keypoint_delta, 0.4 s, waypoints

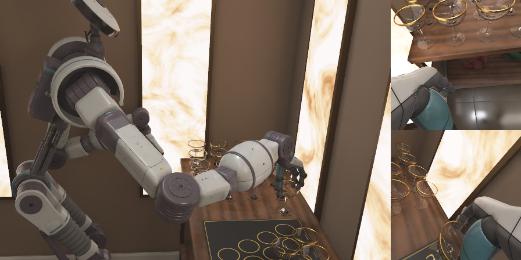R 381 830 1482, 1 100 0, 76 -1 65, 72, tips 21 13 153, 30 107 155, 5 105 155. L -194 986 1907, -31 87 -39, -81 -46 -37, 119, tips 21 14 152, 30 -130 154, 6 -130 154. Base. Camera 1732, 1 38 93, 100 -4 0

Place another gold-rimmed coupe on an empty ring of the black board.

R443516350510500509487501491t501511500i500491500m500497500 L500500500500500500500500500i500500500m500500500 B500500500
